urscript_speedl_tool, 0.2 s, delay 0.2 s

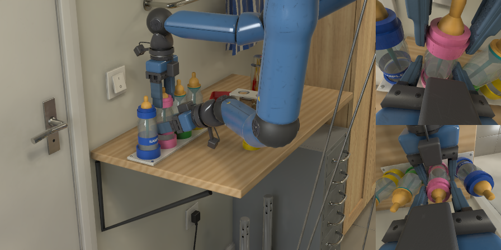R -82 587 1663, 0 100 0, -51 0 -86, 51. L -84 663 1665, -79 37 49, 53 0 85, 68. Base. Camera 731, -1 37 93, 100 2 0

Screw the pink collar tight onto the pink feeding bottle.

speedl(in_tool([0.000, 0.000, 0.000, 0.00, 0.00, 0.00]), a=5) # right
rq_move(130) # right
speedl(in_tool([0.000, 0.000, 0.000, 0.00, 0.00, 0.00]), a=5) # left
rq_move(119) # left
set_base([0.000, 0.000, 0.00])
